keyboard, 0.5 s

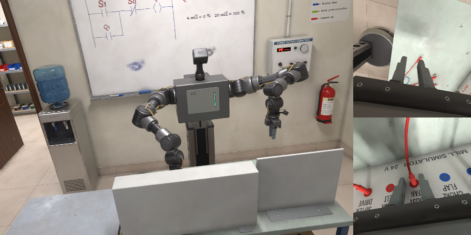R -65 855 991, 4 87 -49, 100 0 7, 28. L 506 749 1372, 0 100 0, 9 0 -100, 24. Base. Camera 960, -4 39 92, 100 9 0

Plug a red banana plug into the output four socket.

R> d10 r52 w75 i6 q10 j1
